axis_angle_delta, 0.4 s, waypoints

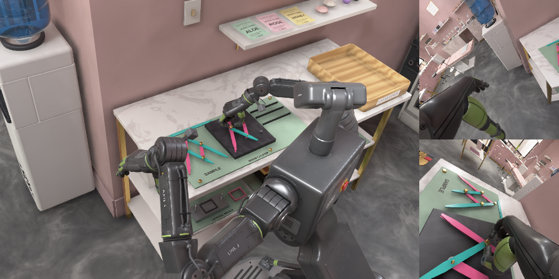R 479 -260 49, 0 0 -100, 69 73 0, 8, tips 17 30 106, 18 63 107, 7 44 69, -10 41 60, -22 40 55. L 344 373 357, 0 0 -100, -100 0 0, 96, tips 15 12 123, 21 -106 124, 4 -106 125, -13 -107 122, -28 -104 102. Base. Camera -244 932 1289, 41 -60 -69, -78 -62 7

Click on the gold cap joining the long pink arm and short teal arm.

right position: 0.0 0.0 0.5; rotation: 0.72 -0.45 0.52 0.3; gripper: 0.8; thumb: 0.0 -0.1 0.0; index: 0.0 0.0 0.1; middle: 0.0 0.0 0.4; ring: 0.0 0.0 0.4; little: 0.0 0.0 0.4
left position: 0.0 -0.1 0.0
base: 0.0 0.0 0.0
